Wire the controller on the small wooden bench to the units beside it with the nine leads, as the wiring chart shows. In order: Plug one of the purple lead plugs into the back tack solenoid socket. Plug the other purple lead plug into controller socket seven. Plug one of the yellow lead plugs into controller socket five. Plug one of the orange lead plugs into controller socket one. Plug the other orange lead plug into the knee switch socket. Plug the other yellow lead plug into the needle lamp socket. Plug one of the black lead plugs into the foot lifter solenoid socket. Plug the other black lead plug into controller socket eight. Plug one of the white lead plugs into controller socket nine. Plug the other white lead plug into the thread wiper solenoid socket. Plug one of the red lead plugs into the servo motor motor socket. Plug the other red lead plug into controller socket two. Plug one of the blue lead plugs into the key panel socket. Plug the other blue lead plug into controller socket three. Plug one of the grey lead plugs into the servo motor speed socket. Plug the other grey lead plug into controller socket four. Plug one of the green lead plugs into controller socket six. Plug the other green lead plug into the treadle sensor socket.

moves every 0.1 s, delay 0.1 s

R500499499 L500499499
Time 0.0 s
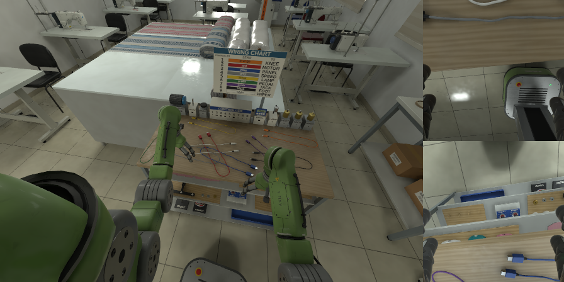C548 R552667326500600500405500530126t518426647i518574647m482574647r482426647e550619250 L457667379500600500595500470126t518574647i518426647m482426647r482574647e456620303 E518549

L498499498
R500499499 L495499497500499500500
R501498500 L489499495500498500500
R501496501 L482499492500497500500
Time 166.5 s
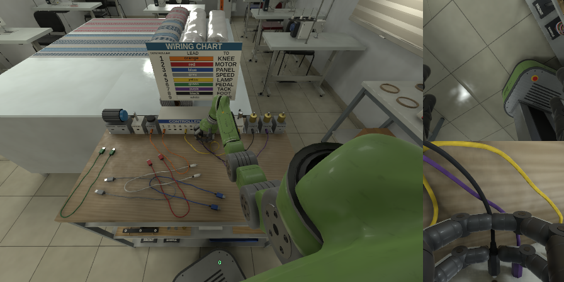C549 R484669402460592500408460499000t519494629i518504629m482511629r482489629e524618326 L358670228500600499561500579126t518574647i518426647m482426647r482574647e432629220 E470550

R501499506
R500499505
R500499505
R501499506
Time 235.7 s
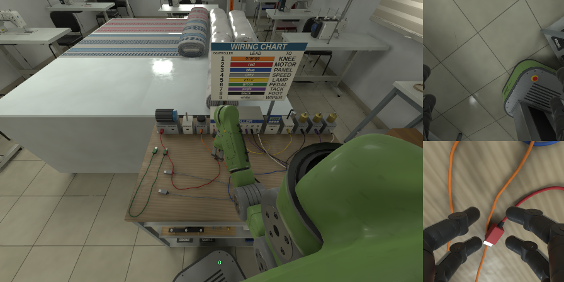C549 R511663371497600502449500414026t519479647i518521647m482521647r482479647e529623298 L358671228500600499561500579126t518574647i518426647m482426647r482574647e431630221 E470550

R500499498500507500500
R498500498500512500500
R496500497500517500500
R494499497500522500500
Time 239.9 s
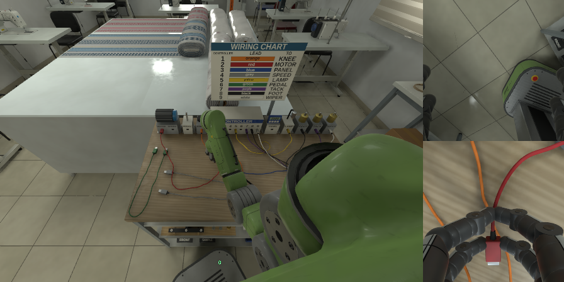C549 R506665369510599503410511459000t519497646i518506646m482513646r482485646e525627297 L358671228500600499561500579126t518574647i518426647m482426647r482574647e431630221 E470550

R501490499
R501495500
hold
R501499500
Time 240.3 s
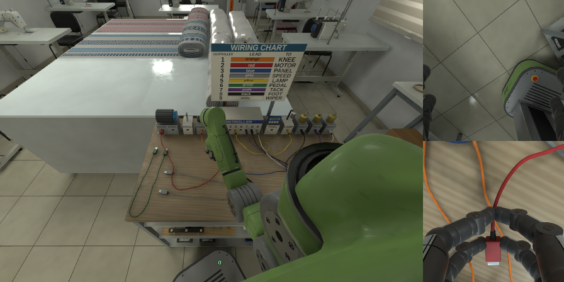C549 R506662369510599503410511459000t519497646i518506646m482513646r482485646e525624298 L358672228500600500561500579126t518574647i518426647m482426647r482574647e431631221 E470550

hold
hold
R502499503500501500500
R503498509499502501500
R505496517498506502500
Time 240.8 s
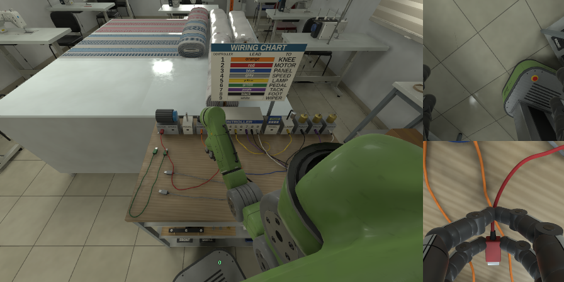C549 R506662369510599503409511459000t519497646i518506646m482513646r482485646e525624298 L358672228500600500561500579126t518574647i518426647m482426647r482574647e431631221 E470550

R506495526498510503500
R508495533497514505500
R508495537496517507500
R508498536497517507500
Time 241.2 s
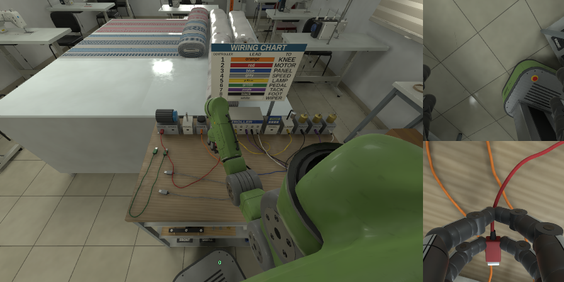C549 R509661380506600498404505472000t519497646i518506646m482513646r482485646e525620310 L358672228500600500561500579126t518574647i518426647m482426647r482574647e431631221 E470550

R506502533498514506500
R504507527500508504500
R502510521501504502500
R501509515
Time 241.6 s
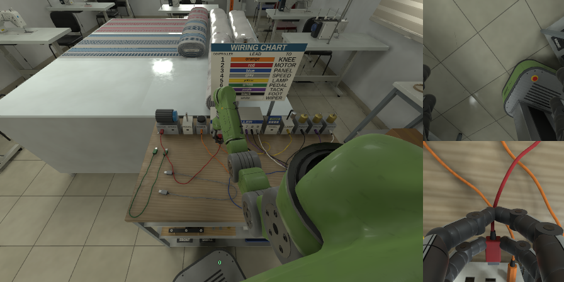C549 R511662394497600492400496492000t519497646i518506646m482513646r482485646e526616324 L358671228500600499561500579126t518574647i518426647m482426647r482574647e431631220 E470550

R500506511
R500504507501500501500
R500501503
R501500501
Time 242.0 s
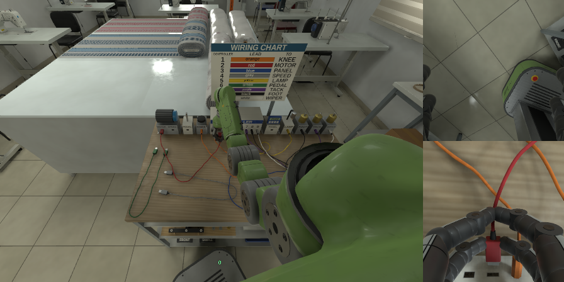C549 R511666400496600493400495493000t519497646i518506646m482513646r482485646e526614329 L358671228500600499561500579126t518574647i518426647m482426647r482574647e431631220 E470550

hold
hold
R500499500
R500499502
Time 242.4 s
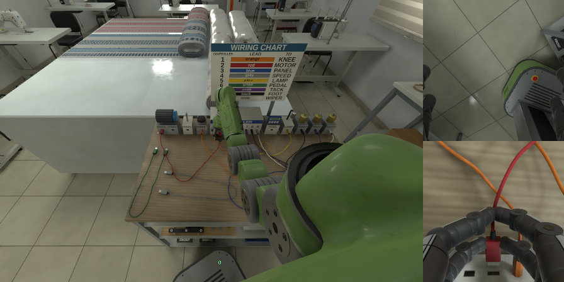C549 R511666401495600493400495493000t519497646i518506646m482513646r482485646e526614329 L358671228500600499561500579126t518574647i518426647m482426647r482574647e431631220 E470550

R501499504
R501500506499500500500
R500500506
R500499506
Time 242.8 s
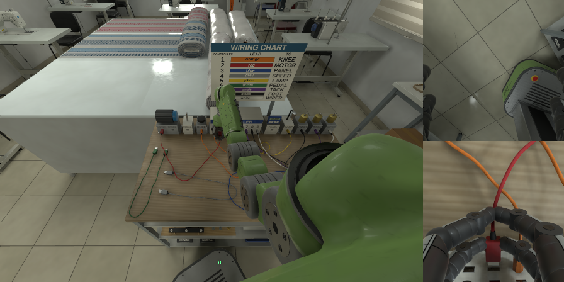C549 R511666403495600492400495493000t519497646i518506646m482513646r482485646e526612332 L358671228500600499561500579126t518574647i518426647m482426647r482574647e431631220 E470550

R501499505
R501498505i500463473
R500498505502501501500
R500499506503502501500
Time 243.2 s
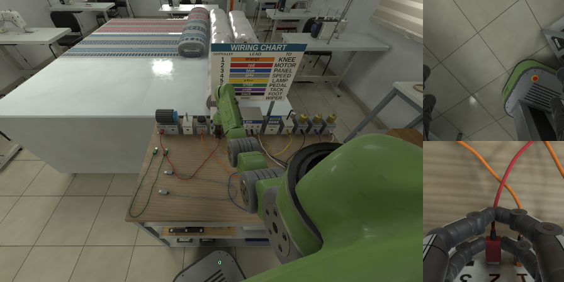C549 R510666405495600492400495494000t519497646i518506646m482513646r482486646e526610335 L358671228500600500561500579126t518574647i518426647m482426647r482574647e431631221 E470550

R500499508
R501499510502501500500
R501498511
R501498511
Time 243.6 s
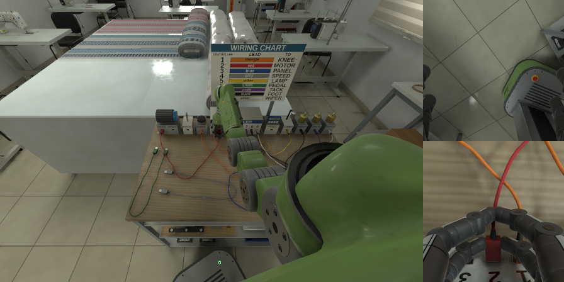C549 R510666407494600494400494496000t519497646i518506646m482513646r482486646e526610336 L358672229500600500561500579126t518574647i518426647m482426647r482574647e431631222 E470550

hold
R502498506
R502499504
R501499501
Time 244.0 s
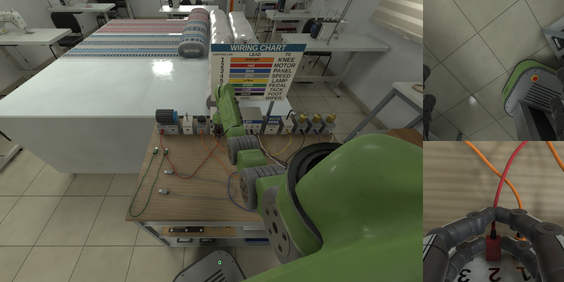C549 R510666408494600494400494496000t519497646i518506646m482513646r482486646e525609337 L358672229500600500561500579126t518574647i518426647m482426647r482574647e431631222 E470550

R501499499
R501499497
R501499497
R501499497
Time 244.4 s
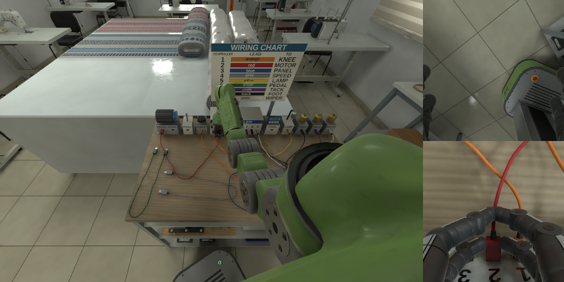C549 R510666406495600495400494496000t519497646i518506646m482513646r482486646e526611334 L358672228500600499561501579126t518574647i518426647m482426647r482574647e431631220 E470550

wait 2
Rt500523485i500467477m500464478r500537478
Rt500509493i500482489m500478489r500523489
Rt500493499i500503498m500497498r500505498
Rt500487501i500511500m500504500r500497500
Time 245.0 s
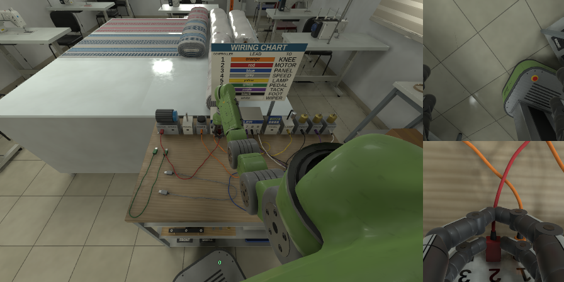C549 R510666406494600495400494496000t519496646i518506646m482513646r482486646e526611333 L358671228500600499561501579126t518574647i518426647m482426647r482574647e431631220 E470550

hold
Ri500509502m500502500r500497500
Rm500502500
Rr500500501
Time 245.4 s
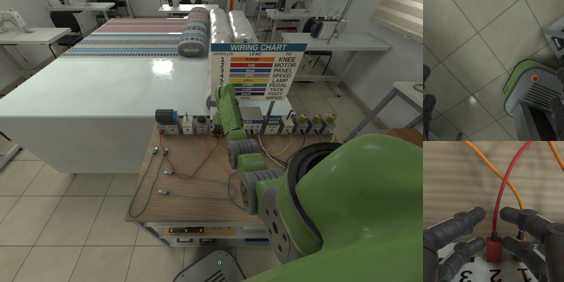C549 R510666406494600495400494496015t519484646i518516646m482517646r482483646e526611333 L358671228500600499561500579126t518574647i518426647m482426647r482574647e431631220 E470550

R500498499r500501500
R500495500r500501500
R501491498
R502486494501500499500m500500501
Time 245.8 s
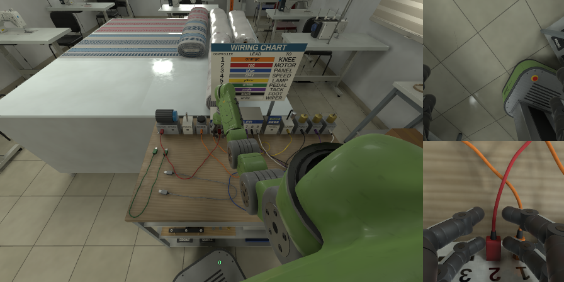C549 R510665406494600495400494496017t519483647i518517646m482518646r482483647e526611333 L358671228500600499561501579126t518574647i518426647m482426647r482574647e431631220 E470550

R506483488501503499500m500499500
R512483481501507499500m500499500
R522488476501512499500
R533494473501518499500
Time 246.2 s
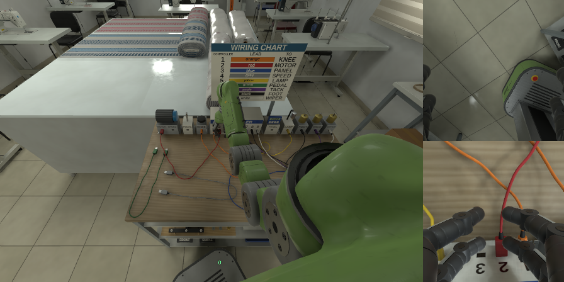C549 R514658400495600498400496503017t519483647i518517646m482517647r482483647e527613329 L358671228500600499561500579126t518574647i518426647m482426647r482574647e431631220 E470550

R541498472500523499500
R546501472500526499500
R548503473500527499500
R549503473499527499500
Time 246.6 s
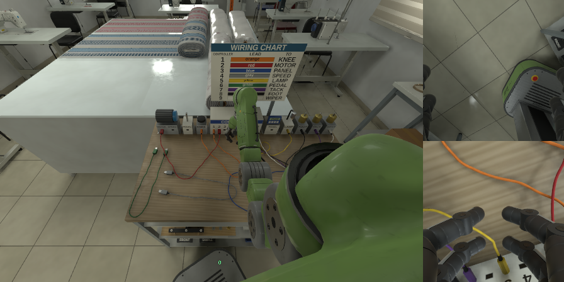C549 R532657389496600501407496537017t519483647i518517646m482517647r482483647e534620317 L358671228500600499561500579126t518574647i518426647m482426647r482574647e431631220 E470550

R549502474499528499500
R549503475499528499500
R550503475499527498500
R550502475499527498500
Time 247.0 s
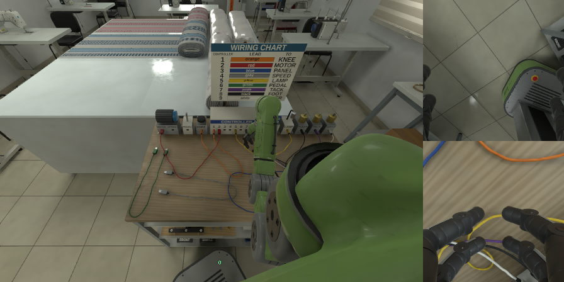C549 R553658378498600502430497572017t519483647i518517646m482517647r482483647e542625307 L358671228500600499561500579126t518574647i518426647m482426647r482574647e431631221 E470550

R550502476500528498500
R550503476500528498500
R550503476499527499500
R549502477499526499500
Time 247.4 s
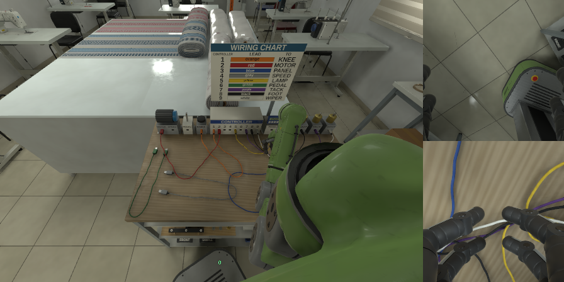C549 R575660368501600503465498594017t519483647i518517646m482517647r482483647e548627301 L358671228500600500561500579126t518574647i518426647m482426647r482574647e431631221 E470550

R549502477499526498500
R548503478499526498500
R543504480499523499500
R535506484499518499500
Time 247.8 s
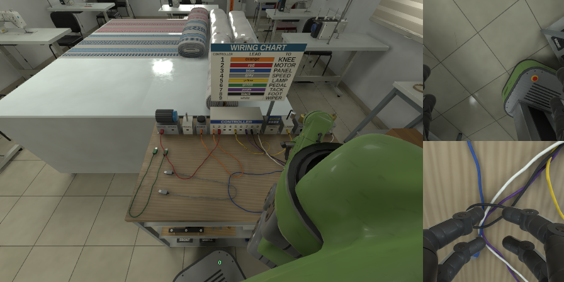C549 R596661358502600501504499600017t519483647i518517646m482517647r482483647e555628298 L357671228500600500561500579126t518574647i518426647m482426647r482574647e431631221 E470550

R525506489500512499500
R514505493500507499500
R506504496500503499500
hold
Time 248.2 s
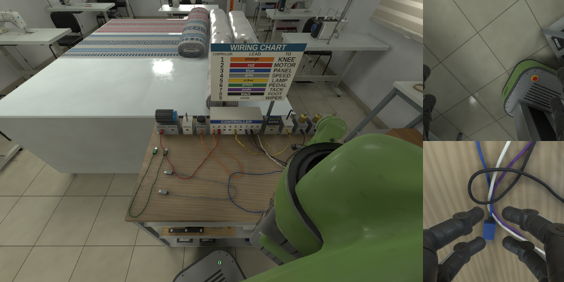C549 R605664354503600500521500598017t519483647i518517646m482517647r482483647e559629298 L357671228500600499561501579126t518574647i518426647m482426647r482574647e430631221 E470550

hold
hold
hold
R501500499501501503500
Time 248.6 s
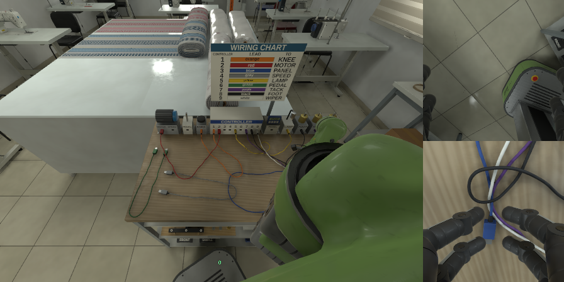C549 R606664354503600500521500598017t519483647i518517646m482517647r482483647e559630298 L357671228500600499561501579126t518574647i518426647m482426647r482574647e431631221 E470550

R502502498502503508500
R503504497503505514500
R504506496505506519500
R505509496506506520500
